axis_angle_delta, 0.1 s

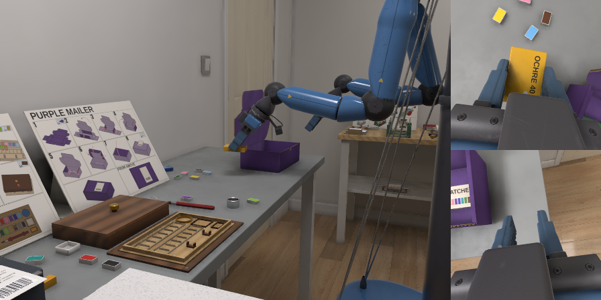R 409 -206 129, 58 -1 -82, 0 -100 1, 33. L 566 235 112, 59 13 -80, 22 -98 0, 49. Base. Camera 20 1516 361, 41 -89 -19, -91 -41 0

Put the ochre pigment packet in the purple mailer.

right position: 0.0 0.0 0.0
left position: -1.9 -5.1 0.2; rotation: -0.14 0.00 -0.99 4.2; gripper: 4.4
